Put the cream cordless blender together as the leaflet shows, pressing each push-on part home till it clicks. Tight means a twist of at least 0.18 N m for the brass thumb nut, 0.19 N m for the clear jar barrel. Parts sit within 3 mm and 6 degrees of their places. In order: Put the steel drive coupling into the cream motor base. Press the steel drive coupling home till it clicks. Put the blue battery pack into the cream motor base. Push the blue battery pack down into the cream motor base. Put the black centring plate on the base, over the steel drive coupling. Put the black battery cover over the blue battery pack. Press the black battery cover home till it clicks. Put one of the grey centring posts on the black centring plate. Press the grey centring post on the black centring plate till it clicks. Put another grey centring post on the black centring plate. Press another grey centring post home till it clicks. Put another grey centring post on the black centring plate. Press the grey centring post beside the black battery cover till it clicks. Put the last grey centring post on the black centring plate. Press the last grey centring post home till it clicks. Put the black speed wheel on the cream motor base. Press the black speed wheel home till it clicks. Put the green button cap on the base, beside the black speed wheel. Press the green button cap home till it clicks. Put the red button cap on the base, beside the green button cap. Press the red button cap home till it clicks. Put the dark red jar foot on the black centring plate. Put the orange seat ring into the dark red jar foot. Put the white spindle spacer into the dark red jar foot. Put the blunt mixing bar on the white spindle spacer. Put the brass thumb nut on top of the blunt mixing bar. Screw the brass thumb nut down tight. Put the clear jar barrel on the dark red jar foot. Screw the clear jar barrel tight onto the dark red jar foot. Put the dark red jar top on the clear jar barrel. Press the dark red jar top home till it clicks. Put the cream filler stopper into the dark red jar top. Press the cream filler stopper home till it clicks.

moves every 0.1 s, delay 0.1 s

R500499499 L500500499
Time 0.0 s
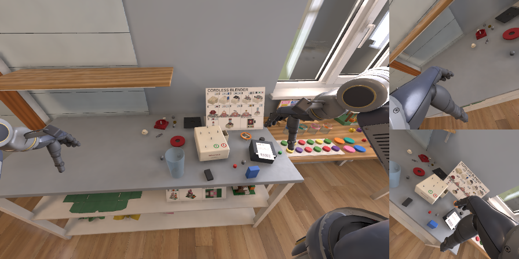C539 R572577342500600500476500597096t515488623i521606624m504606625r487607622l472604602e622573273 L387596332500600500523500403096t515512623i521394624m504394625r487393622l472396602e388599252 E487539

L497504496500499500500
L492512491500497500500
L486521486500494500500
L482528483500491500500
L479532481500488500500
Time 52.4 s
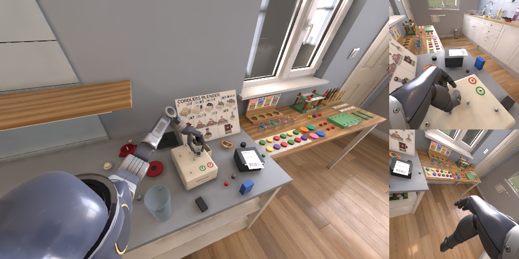C539 R628576268500600500546500589096t515488623i521606624m504606625r487607622l472604602e620573183 L505631371519581444405500467015t515474623i516431625m506457571r490460563l479461557e445605323 E528539

L500493496516500505500r500500502l500500502
L500494496516500505500
L501496496517500505500
L501496497517500505500
L500497496516500506500
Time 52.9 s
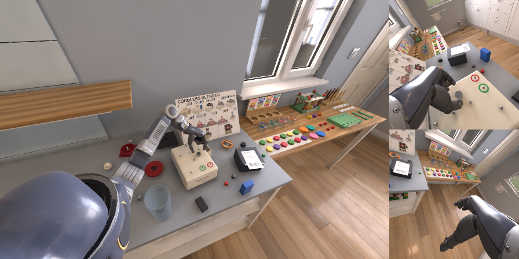C539 R628576268500600500546500589096t515488623i521606624m504606625r487607622l472604602e621573183 L505628371510596472405500467026t515482624i515425626m506457574r490460566l479461559e440610318 E528539

L500497496516500506500
L500497496515500505500e493505492
L500497497512500503500
L500499498508500502500
hold
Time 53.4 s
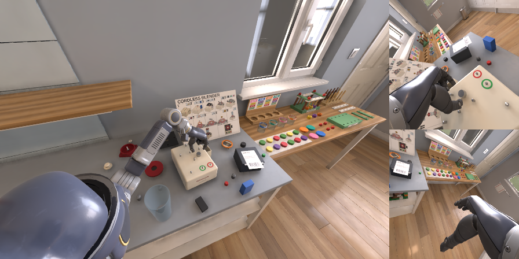C539 R628576268500600500546500589096t515488623i521606624m504606625r487607622l472604602e621573184 L505627370501600498406500467026t515482624i515425626m506457574r490460566l479461559e437613313 E528539

hold
hold
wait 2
Lt500504501i500495501m500500506
Lt500513501i503484501m499493525
Lt500521500i505479500m498468545
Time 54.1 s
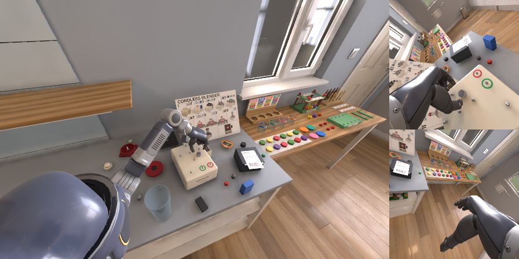C539 R628576268500600500546500589096t515488623i521606624m504606625r487607622l472604602e621573184 L505627370500600500406500467027t515483625i515423626m506457575r490460566l479461559e437614313 E528539

Lt501522499i507478498m501443543
Li502489498m504446525
Lt500511498i503493498m500471507
Li502496499m500486500
hold
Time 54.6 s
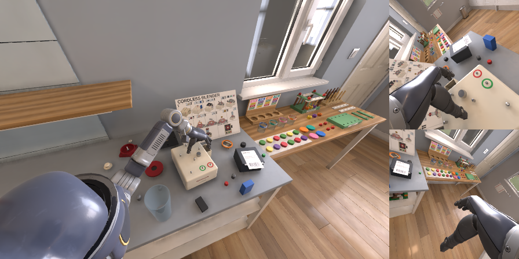C539 R628576268500600500546500589096t515488623i521606624m504606625r487607622l472604602e621573184 L505627370500600500406500467095t515509624i522397625m508400626r490460566l479461559e437614313 E528539

hold
L499501499t500496501i500509501m500504499
L499503499t500489501i500512501m500512499
L499504499t500486501i500513500
L499504499t500487500i500511500m500512500
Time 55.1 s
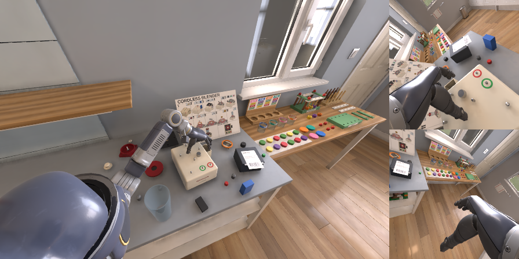C539 R628576268500600500546500589096t515488623i521606624m504606625r487607622l472604602e621573184 L505628370500600500406500467091t515507624i524403626m507399625r490460566l479461559e437614312 E528539

L499504499t500488500i500512500m500513500
L498504499t500487500i500513500m500512500
L498505499t500487500i500512500m500512500
L499505499t500489500i500512500m500512500
L500504499t500491500i500505500m500511500
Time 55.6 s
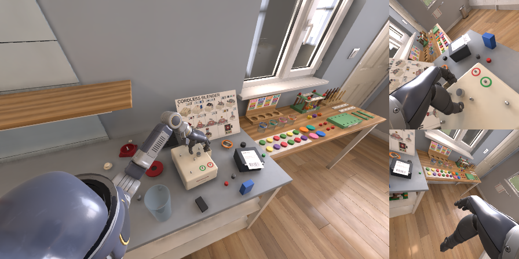C539 R628576268500600500546500589096t515488623i521606624m504606625r487607622l472604602e621573184 L505630370500600500406500467051t515486624i524422625m507418625r490460566l479461559e437615311 E528539

L500504499t500498500i500504500m500505500
L499504499t500498500m500503500
L499504499i500502500m500501500
L499504499t501493498i500504499m500504499r500499498l500499499
L499504499t500498500i500501500m500501500r500499500l500499500
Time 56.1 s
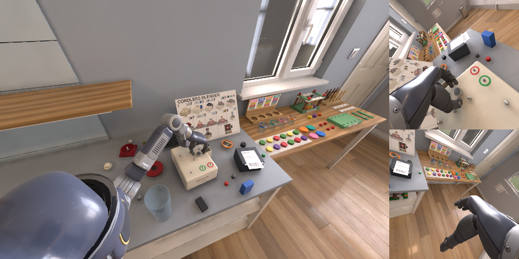C539 R628576268500600500546500589096t515488623i521606624m504606625r487607622l472604602e621573184 L505633370500600500406500467035t515479624i524429625m506429625r490460566l479461559e438616310 E528539

L499503500t500494499i500503500m500503500r500500499l500500499
L500502500t500502501i500498501m500499501r500500501l500500501
L500502499
Li500498500m500498500
Lt500501500
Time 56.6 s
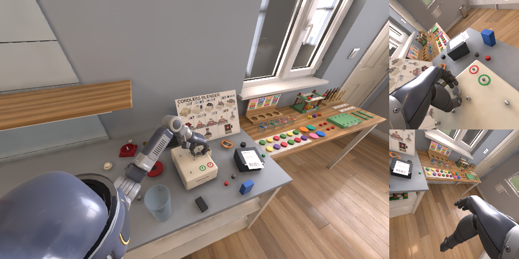C539 R628576268500600500546500589096t515488623i521606624m504606625r487607622l472604602e621573184 L505635370500600500406500467031t515476624i524430626m506430625r490460565l478461559e438617309 E528539

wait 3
L499500499t500495500i500505500m500505500
hold
L499500500i500505500
L499500500t500496500i500505500m500505500
Lt500496500i500505500
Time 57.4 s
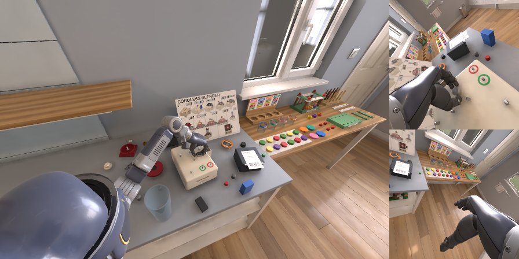C539 R628576268500600500546500589096t515488623i521606624m504606625r487607622l472604602e621573184 L505635370500600500406500467024t515473624i524434625m506434625r490459566l478461560e438617309 E528539

Lt500501500i500505500m500502500
Lt500496499i500502499
Lt501488497i499504498m500504498r500500498l501500498
Lt501483495i499505498m499506497r500500497
Lt501488497i499504499m499505498l501500497
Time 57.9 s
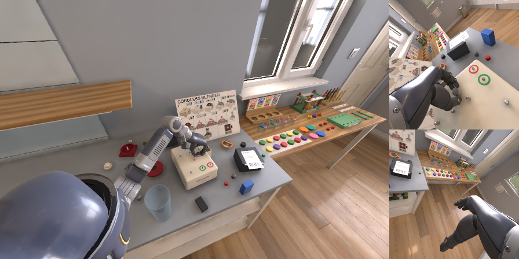C539 R628576268500600500546500589096t515488623i521606624m504606625r487607622l472604602e621573184 L505635370500600500406500467020t515472624i524437625m507436625r490459565l479461559e438617309 E528539

Lt501488497i499506498m500506498r500500497
Li499507498r500500497l501500498
L499499499t501488497l500500498
L498495500t501487496r499500497l500500498
L496491501t501486496l500500498
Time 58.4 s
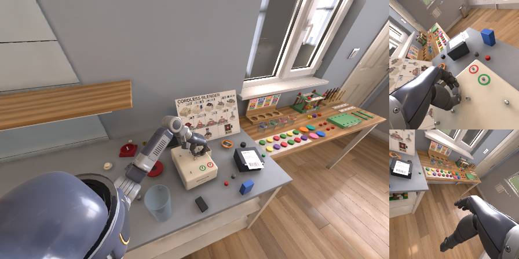C539 R628576268500600500546500589096t515488623i521606624m504606625r487607622l472604602e621573184 L505635370500600500406500467019t515471624i524437625m507436625r491460561l479461555e438617309 E528539

L490489502m499507498r500499497l500499498
L484488504i499507498l500499498
L481491506t501486496r500499498l500499498
L480495507t501485496i498508498m500507497r499499498
L483497506l500499499
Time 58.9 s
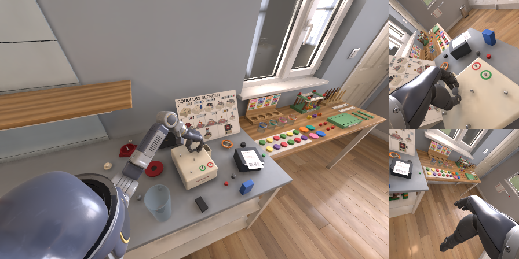C539 R628576268500600500546500589096t515488623i521606624m504606625r487607622l472604602e621573184 L499630372500600500406500467018t515470624i524437625m506437625r490459557l479459552e436615310 E528539

L487499504
L493500501t501484495r500498499l500499499
hold
Lt501483495m500507497
Li499509497
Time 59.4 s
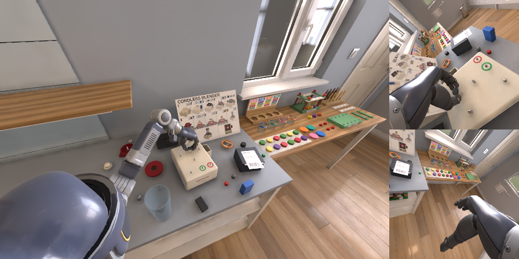C539 R628576268500600500546500589096t515488623i521606624m504606625r487607622l472604602e621573184 L493630374500600500406500467018t515470624i523437625m506437625r490457555l478458551e434614310 E528539

hold
hold
L500503500
L500507499
L500509499e498501497
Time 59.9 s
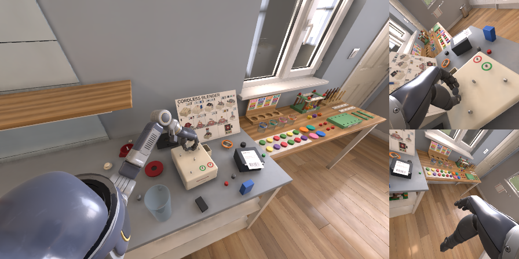C539 R628576268500600500546500589096t515488623i521606624m504606625r487607622l472604602e621573184 L494631374500600500406500467018t515470624i524438625m506437625r490457555l478458551e434615310 E528539

L499508499
L499506500
L499505499
L499505499
hold
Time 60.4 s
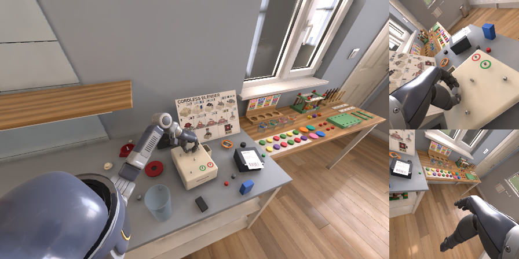C539 R628577268500600500546500589096t515488623i521606624m504606625r487607622l472604602e621573184 L494634374500600500406501467017t515470624i524438625m506437625r490457555l478458551e434616309 E528539

hold
Lt503480493i498509497m500509497r500500501
Lt504468487i497515495m499514494l501500501
L499503499t505464483i497518493m499517492
L499505499t505464483i497519493
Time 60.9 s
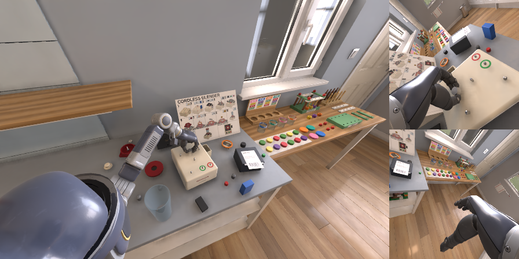C539 R628577268500600500546500589096t515488623i521606624m504606625r487607622l472604602e621573184 L494635374500600500406500467016t515469624i523438625m505438624r490457556l478458551e434616308 E528539

L499506499i497520492m500517492
L500507499r500500499l500500499
L500508499
L500509499
L500510499
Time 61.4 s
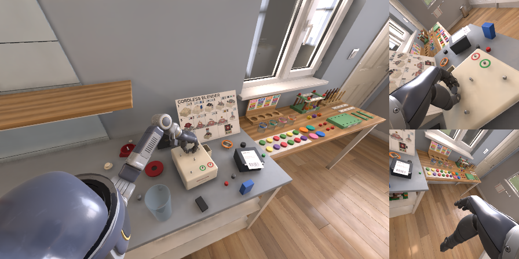C539 R628577269500600500546500589096t515488623i521606624m504606625r487607622l472604602e621573184 L494635375501600501406501467014t515468623i524438625m505438624r490457556l478458551e434616308 E528539

L500511499
hold
hold
L499504500t503473489i497514495m500512495
L499499500t501490498i499505499m500504499
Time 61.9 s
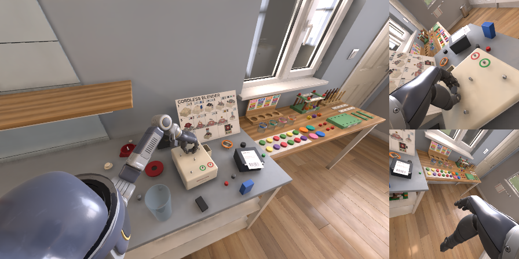C539 R628577269500600500546500589096t515488623i521606624m504606625r487607622l472604602e621573185 L494636375501600501406501467014t515468624i525439625m505439624r490457556l478458551e434617308 E528539

L499499500t500501500i500499500m500499500
Lt500502500i500498500m500498500
Lt500502500i500497500m500497500
Lt500503500i500496500m500496500
Lt499506500i499494500m501492501r500502504l500502504
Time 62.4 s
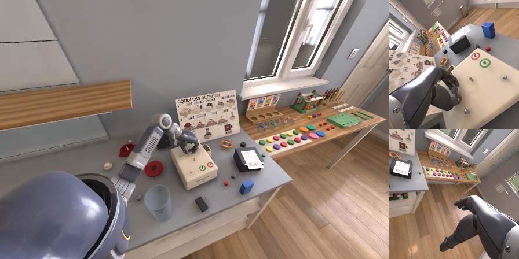C539 R628576268500600500546500589096t515488623i521606624m504606625r487607622l472604602e621573184 L493636374500600500406500467021t516471624i525435625m505436624r490457556l478458551e434616308 E528539

Lm501494501r500501504l500501503
Lt500503500m501497501r500502507l501502506
L499500499r500501504l501501502
L499499499r500500503l500500502
L500497499i500501500r500500502l500500502
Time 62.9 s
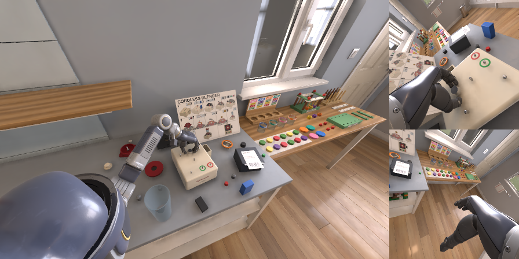C539 R628576268500600500546500589096t515488623i521606624m504606625r487607622l472604602e621573184 L493636374500600500406500467032t515477624i524430625m506430625r490459562l479461556e434616308 E528539

L500494499r500500502l500500503
L499491499r500500502l500500502
L499487500r500500502l501500501
L499484500l501500501
L499489499r500501501
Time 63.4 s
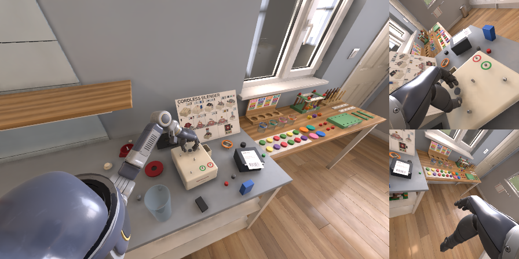C539 R628577268500600500546500589096t515488623i521606624m504606625r487607622l472604602e621573184 L493631374500600500406500467031t515477624i524431625m506430625r490459565l479460559e434615309 E528539

hold
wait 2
L499500499501500499500t500492500i500509500m501508500
L499500499501500498500t500489500i500512500m501512500
L499500499501500498500t500489500i500506500m500511500
L499500499501500497500t500497500i499505500m500505500
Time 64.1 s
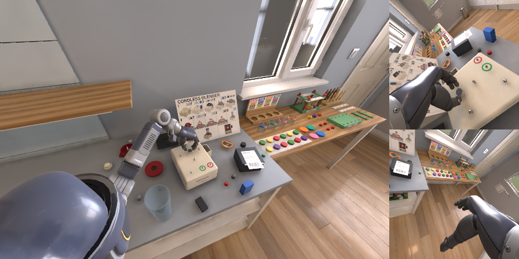C539 R628577268500600500546500589096t515488623i521606624m504606625r487607622l472604602e621573184 L493629374502600501406502467018t515471624i524438626m507437625r490460566l479460559e433615309 E528539

L499501499501500496500t500497500m500502500
L499501499501500497500t500497499i499504499m500502499
L499500499501500497500t501486495i499508497m499508497r500500498l500500498
L499500499t500497499i500502499m500502499r499500500l500501500
L499502499501501499500t501491497i499505498m500504498r500500498l500500499
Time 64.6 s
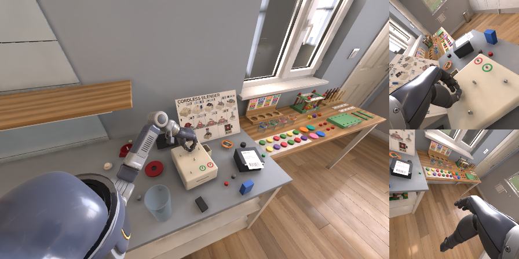C539 R628577268500600500546500589096t515488623i521606624m504606625r487607622l472604602e621573184 L493630374507600503406508467002t516462623i523445625m506445624r490460566l479460559e433617307 E528539

L499504500t501486494i499507497m500506497r500500497l500500497
L499506499t502485494l501500497
L499507499t499507502i501496501m500496502r500500502l500500502
L499507499t499509504i501495502m500494503r500500502l500500503
L499511499t499510504r500500502
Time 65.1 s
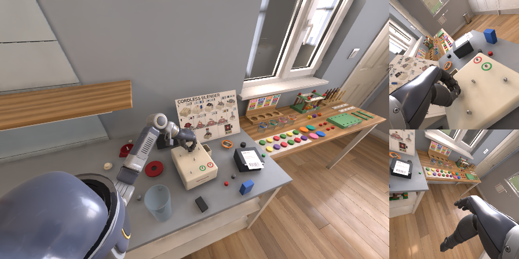C539 R628577268500600500546500589096t515488623i521606624m504606625r487607622l472604602e621573184 L493631374509600504406509468000t516455621i523447624m506448623r490460563l479461557e434618306 E528539

L499514499t499510504m500494503r500500501
R499500502 L499518500t499512504i500497501m500494503
L499521500498500501500t499514504i500496501m500493503
L499521499t499515504m501494503
L500521500497500504500t499516504m501493503
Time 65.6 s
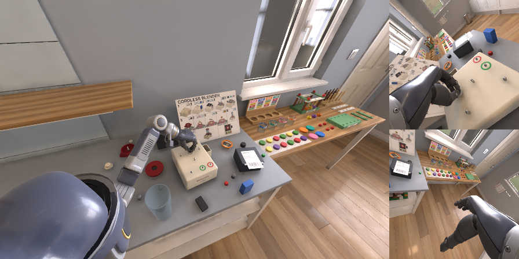C539 R628577269500600500546500589096t515488623i521606624m504606625r487607622l472604602e621574185 L494633375509599505406510468000t515456622i523444625m506445624r490460566l478461559e434619306 E528539

L500521500496500507500t499518505i501496502m501493504
L500521500495500508500t500519505
L500521500495500508500t500521505i501495502m501492504
Lt500522505m501491505
L497522500t500522505i501493503
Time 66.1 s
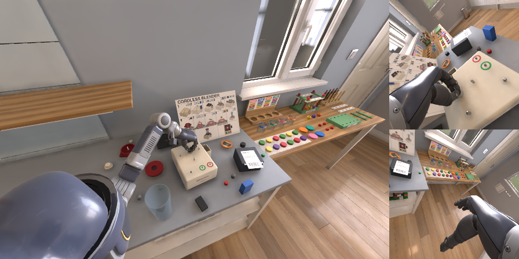C539 R628577269500600500546500589096t515488623i521606624m504606625r487607622l472604602e620574185 L494632375501600502406502467000t515458623i523446624m506445624r490460566l478461559e434616310 E528539

Lt500523505i501492503m501490505
Lt500525504i502491503m501489505
L497520500t501529504i502487503m501485505
L498511500t501540502i502476502m500475504
L500500500498501502500t501548499i501467500m500466502e498495505
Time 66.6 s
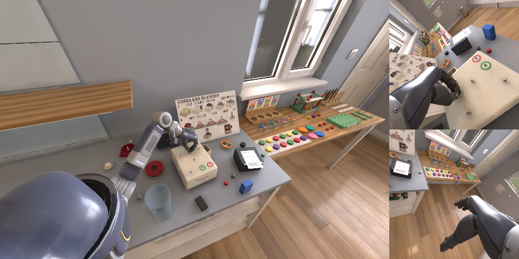C539 R628577269500600500546500589096t515488623i521606624m504606625r487607622l472604602e621573186 L494632376500600502406501467000t515460624i523446625m506445624r490460566l478461559e434616310 E528539

L505487498499503501500t500516497i501467498m500468500e498491510
L510474493500507500500t499491498i499495498m500493498e500487514
L523473481500514500500t499482500i499508500m500509499
L536478473500521500500t501487500i500512501m500514499
L544485471500526500500t500493500
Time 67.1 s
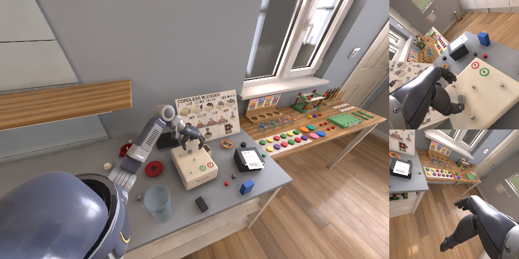C539 R628576268500600500546500589096t515488623i521606624m504606625r487607622l472604602e621573183 L499624370498600500402498479054t515487624i524419625m506417626r490460566l478461559e435611314 E528539

L545491472500527501500t500497500m500504500
L544495474500528500500
L542497475500528500500e528485518
L541500476500528500500e531484517
L541503476500528499500e535486513
